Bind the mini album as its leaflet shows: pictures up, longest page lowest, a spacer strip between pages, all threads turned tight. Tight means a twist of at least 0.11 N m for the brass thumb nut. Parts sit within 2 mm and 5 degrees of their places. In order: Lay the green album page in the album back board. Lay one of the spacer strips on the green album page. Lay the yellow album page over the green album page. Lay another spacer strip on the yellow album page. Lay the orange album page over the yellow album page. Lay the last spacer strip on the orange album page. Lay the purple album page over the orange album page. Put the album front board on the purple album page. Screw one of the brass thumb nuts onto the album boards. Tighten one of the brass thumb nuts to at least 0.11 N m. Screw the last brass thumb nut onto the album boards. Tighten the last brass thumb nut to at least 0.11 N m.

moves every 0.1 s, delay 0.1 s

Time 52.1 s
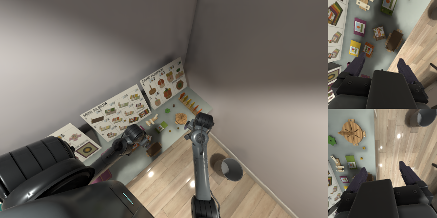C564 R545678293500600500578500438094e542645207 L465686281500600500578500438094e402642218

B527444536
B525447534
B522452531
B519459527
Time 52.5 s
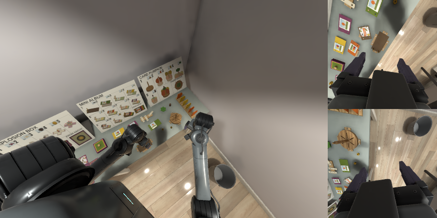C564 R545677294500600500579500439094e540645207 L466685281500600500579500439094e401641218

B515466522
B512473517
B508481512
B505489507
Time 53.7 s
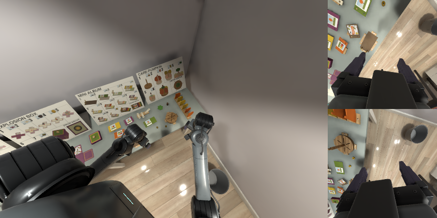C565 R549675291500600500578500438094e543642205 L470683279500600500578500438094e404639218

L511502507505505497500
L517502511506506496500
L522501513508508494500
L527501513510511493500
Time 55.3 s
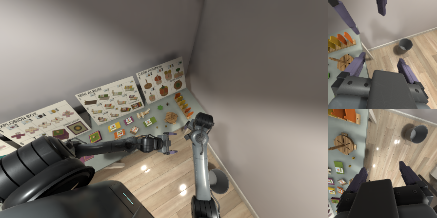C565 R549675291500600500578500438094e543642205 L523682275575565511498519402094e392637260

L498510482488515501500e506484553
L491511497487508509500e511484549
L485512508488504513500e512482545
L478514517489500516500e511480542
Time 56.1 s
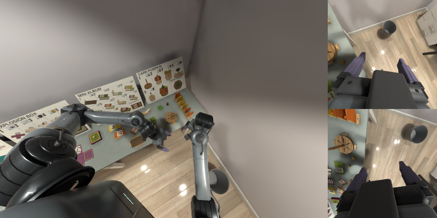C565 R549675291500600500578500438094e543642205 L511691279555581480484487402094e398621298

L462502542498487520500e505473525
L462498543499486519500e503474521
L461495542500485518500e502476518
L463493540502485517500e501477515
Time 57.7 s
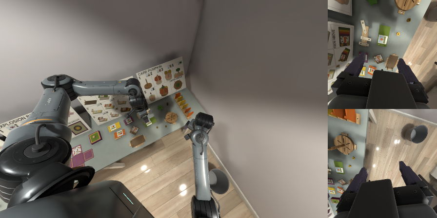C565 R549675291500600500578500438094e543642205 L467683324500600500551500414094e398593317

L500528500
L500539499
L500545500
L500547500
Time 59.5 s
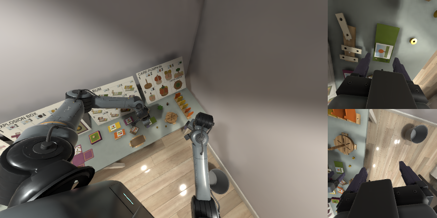C565 R549675291500600500578500438094e543642205 L466723324500600500551500414066e407610312

L500508500
hold
L500501500
L500500500500500500479
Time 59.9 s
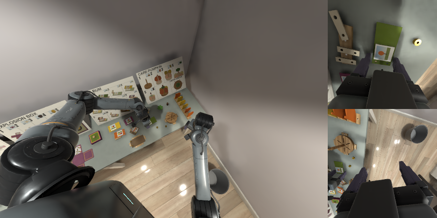C565 R549675291500600500578500438094e543642205 L466727324500600500551500414066e408612311

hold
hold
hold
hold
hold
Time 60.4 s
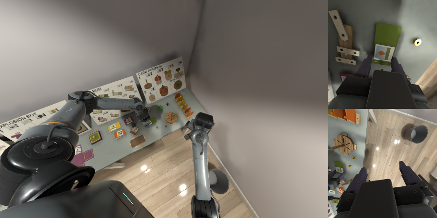C565 R549675291500600500578500438094e543642205 L466727324500600500551500414056e408612311

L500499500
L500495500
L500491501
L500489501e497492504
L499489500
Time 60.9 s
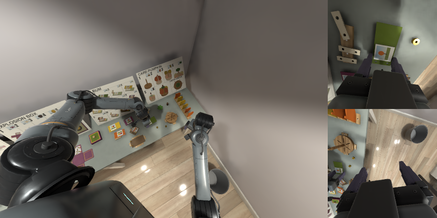C565 R549675291500600500578500438094e543642205 L466725324500600500551500414055e407611311

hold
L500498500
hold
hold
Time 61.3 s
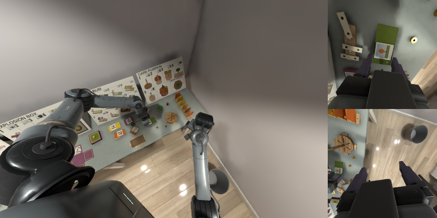C565 R549675291500600500578500438094e543642205 L466722324500600500551500414053e406609312

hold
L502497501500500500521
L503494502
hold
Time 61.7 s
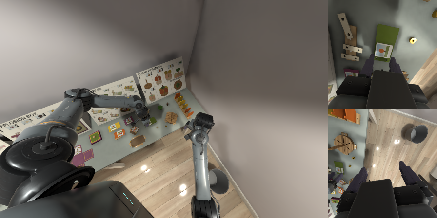C565 R549675291500600500578500438094e543642205 L467721324500600500551500414045e406609312

L500499500
hold
hold
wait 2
L499504499
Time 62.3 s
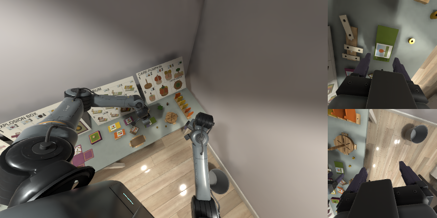C565 R549675291500600500578500438094e543642205 L467720324500600500551500414066e406609313

L497509498
L497511498500501500500
L498511499
L499511500
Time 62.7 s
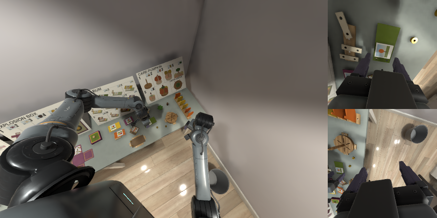C565 R549675291500600500578500438094e543642205 L466723324500600500551500414066e407610312

L500509499
hold
L500501500
L500500500500500500479
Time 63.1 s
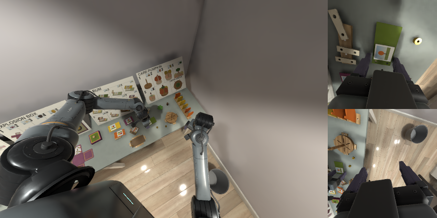C565 R549675291500600500578500438094e543642205 L466727324500600500551500414066e408612311

L500500500
hold
hold
hold
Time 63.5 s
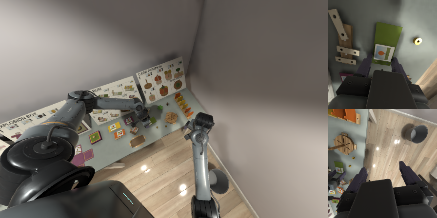C565 R549675291500600500578500438094e543642205 L466727324500600500551500414056e408612311

hold
L500499500
L500495500
L500491501
L500489501
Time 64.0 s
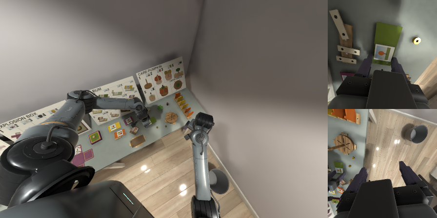C565 R549675291500600500578500438094e543642205 L466725324500600500550500414055e407611311

L500490500
L500494499
hold
hold
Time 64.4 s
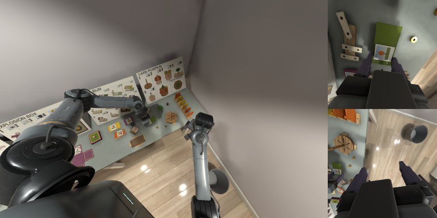C565 R549675291500600500578500438094e543642205 L466722324500600500551500414055e406609312

L497494494
L493489487
L485486475500501500500
L479486464
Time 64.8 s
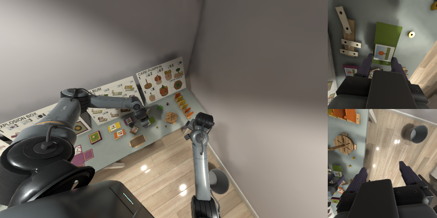C565 R549675291500600500578500438094e543642205 L464719320500600500550500414055e403608312

L475491457500501500500
L474498455500502500500
L474500453e480489492
L475500455500502500500
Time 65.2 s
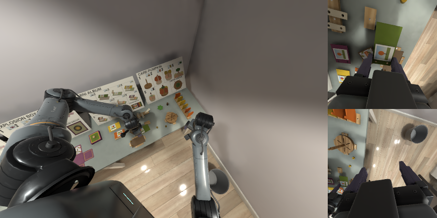C565 R549675291500600500578500438094e543642205 L452716301500600500548500412055e392603308

L478501462
L482504469499501500500
L490507482
L496509493
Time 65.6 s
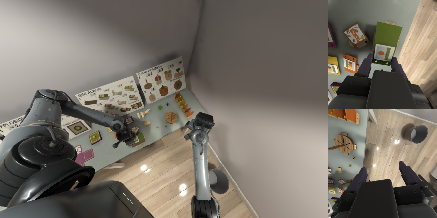C565 R549675291500600500578500438094e543642205 L444717285500600500547500412055e385600305

L499506498500501500500
hold
hold
hold
L500503501
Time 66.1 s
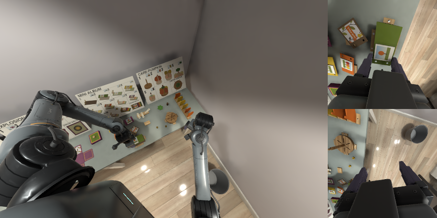C565 R549675291500600500578500438094e543642205 L443719284500600500546500411055e385601304

L500505501
L500504500
hold
hold
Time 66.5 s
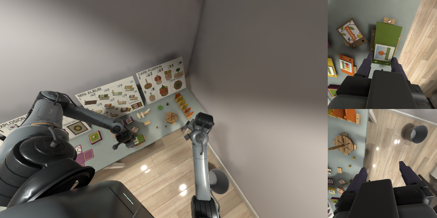C565 R549675291500600500578500438094e543642205 L443720284500600500546500411055e386602304

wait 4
L500501500
L500503500
L500505499
L500505500
L500505500
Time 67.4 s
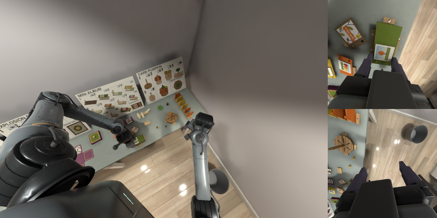C565 R549675291500600500578500438094e543642205 L443722284500600500546500411055e386602303

L500505500
L500504500
L500504500
L500505500
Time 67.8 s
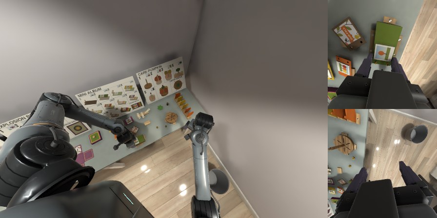C565 R549675291500600500578500438094e543642205 L443724284500600500546500411055e387604303

L500505500
L500505500
L500505500
L500504500
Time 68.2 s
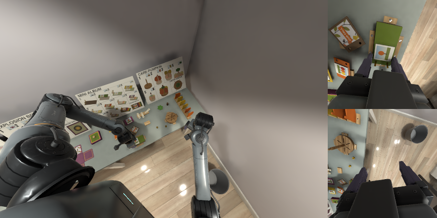C565 R549675291500600500578500438094e543642205 L443726284500600500546500411055e387605303

L500504500
L500504500
hold
hold
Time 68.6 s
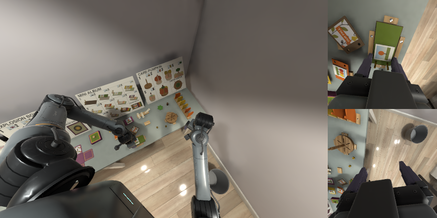C565 R549675291500600500578500438094e543642205 L443728284500600500546500411055e388606302

hold
L500500500500500499511
hold
L500500500500500500500
L500500500
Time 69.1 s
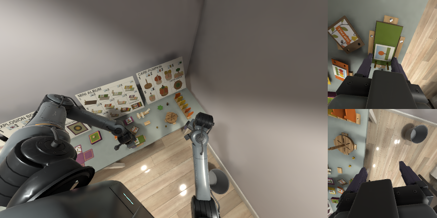C565 R549675291500600500578500438094e543642205 L443728284501600500546500411059e388606302

hold
hold
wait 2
L500491500
L500482502
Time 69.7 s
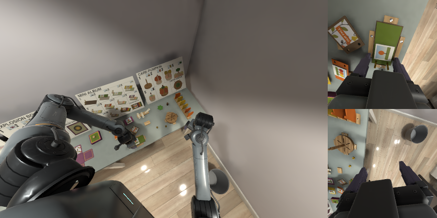C565 R549675291500600500578500438094e543642205 L443728284500600500546500411066e388606302

L501475513
L503473526
L505482541
L505493551
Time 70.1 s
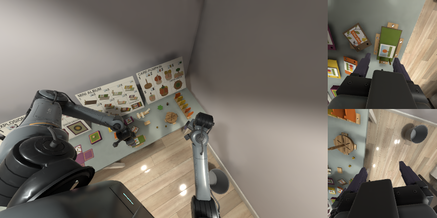C565 R549675291500600500578500438094e543642205 L444718290501600500546500411066e385599305

L506499554
L506502555e513501510
L506504554e516503511
L506505555
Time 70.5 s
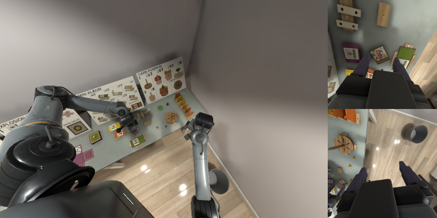C565 R549675291500600500578500438094e543642205 L446716313500600500546499411066e389598308

L506507553
L506508550
L504506538
L502504524
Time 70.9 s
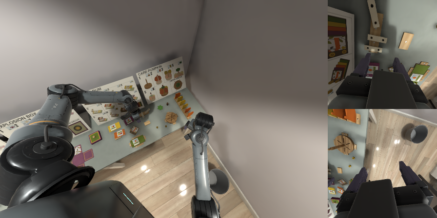C565 R549675291500600500578500438094e543642205 L449719337501600499546499411066e397601312

L501502511
hold
hold
L499500500
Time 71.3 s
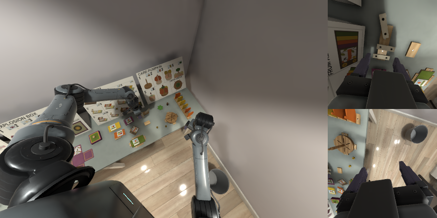C565 R549675291500600500578500438094e543642205 L450720343500600500546499411066e401603313

hold
hold
L498504500
L496508499
L497511499
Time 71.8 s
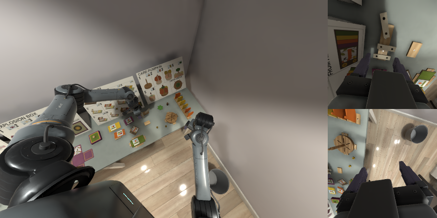C565 R549675291500600500578500438094e543642205 L449721343500600500546500411066e401603313

L498511499
L499510499
L500508500
hold
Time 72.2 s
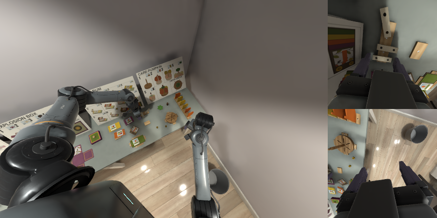C565 R549675291500600500578500438094e543642205 L448726343500600500546500411066e402605312

L500501500
L500500500500500500478
hold
hold
L500500500
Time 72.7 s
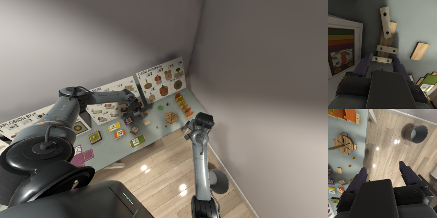C565 R549675291500600500578500438094e543642205 L448726343500600500546500411066e403606312

hold
hold
L500499500
L500495500
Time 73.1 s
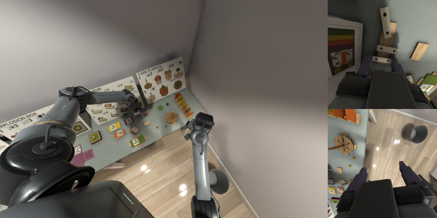C565 R549675291500600500578500438094e543642205 L448726343500600500546500411055e403606312

L500491500
L500489501
L500490500
L500494500
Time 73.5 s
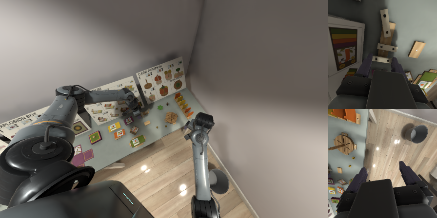C565 R549675291500600500578500438094e543642205 L448722343500600500546500411055e401604313

hold
hold
hold
L499495493
L498490483
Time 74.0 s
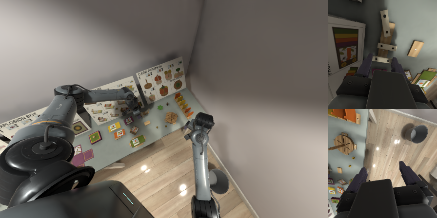C565 R549675291500600500578500438094e543642205 L448722343500600500546500411055e400603313

L496488469
L495489456
L493493448
L493498446
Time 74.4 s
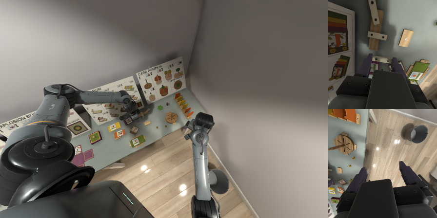C565 R549675291500600500578500438094e543642205 L447717330500600500546500411055e393599310

L494500445e488493494
L494501445
L494500446
L493500446
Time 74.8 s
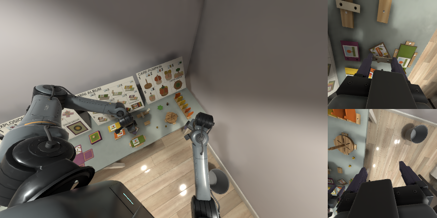C565 R549675291500600500578500438094e543642205 L444716309500600500546500411055e387597307

L494501454
L496503464
L498507478
L499510490
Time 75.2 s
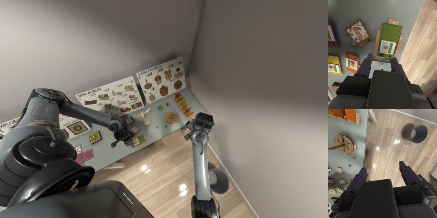C565 R549675291500600500578500438094e543642205 L441717286500600500546500411055e384598304

hold
L500502500
hold
hold
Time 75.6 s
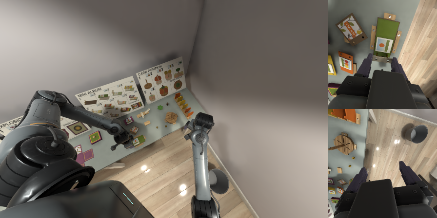C565 R549675291500600500578500438094e543642205 L441720283500600500546500411055e384600303

hold
L500502500
L500504500
L500505500
L500505500
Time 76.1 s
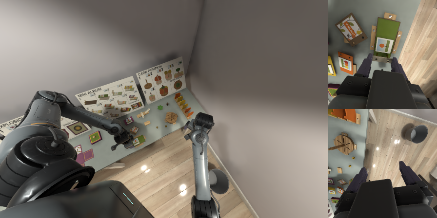C565 R549675291500600500578500438094e543642205 L441721283500600500546500411055e384601303

L500505500
L500505500
L500505500
L500505499
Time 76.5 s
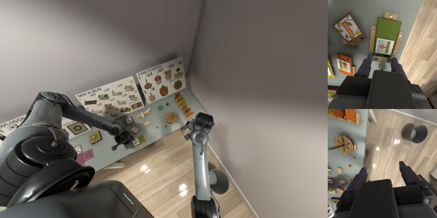C565 R549675291500600500578500438094e543642205 L441723283500600500546500411055e385602303

L500505499
L500505500
L500505501
L500504500
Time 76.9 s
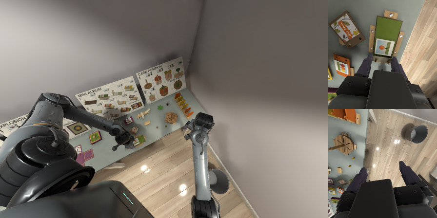C565 R549675291500600500578500438094e543642205 L441725283500600500546500411055e386604302

L500504500
L500505500
hold
hold
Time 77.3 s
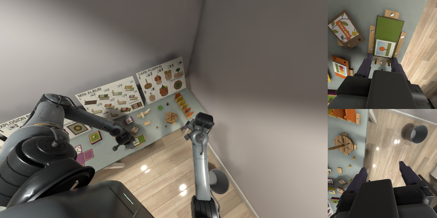C565 R549675291500600500578500438094e543642205 L441727283500600500546500411055e386605302

hold
L500500500500500500511
hold
hold
hold
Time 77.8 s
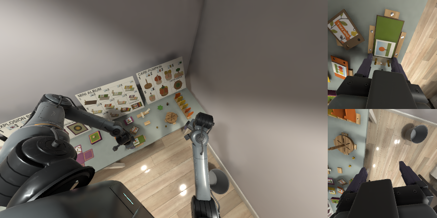C565 R549675291500600500578500438094e543642205 L441727283500600500546500411058e386605302

hold
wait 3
L500492500
L498482501
L490475508
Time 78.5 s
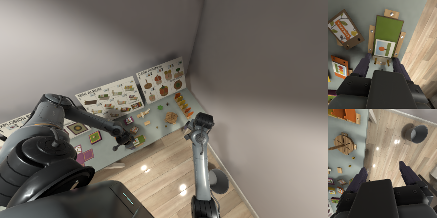C565 R549675291500600500578500438094e543642205 L441726283500600500546500411066e386604302

L479474515
L467482522
L459493527
L455500529
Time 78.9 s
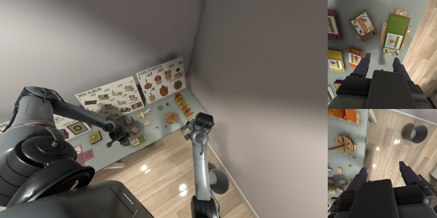C565 R549675291500600500578500438094e543642205 L432716289500600500546500411066e379592303

L455502530
L455505530
L455507530
L456508528
